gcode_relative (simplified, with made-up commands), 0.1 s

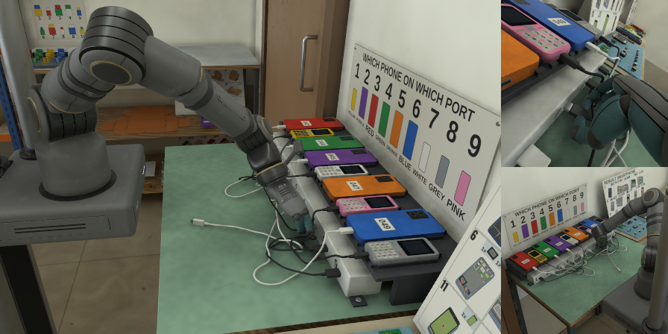R 506 -146 17, 35 4 -94, 13 -99 1, 5, tips 14 25 91, 16 49 92, 6 38 53. Base. Camera 297 -776 502, 14 88 -46, 99 -15 1

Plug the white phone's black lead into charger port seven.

G91 G1 X-1.7 Y0.3 Z-0.1 A0.0 B0.0 C-1.1 S0.0
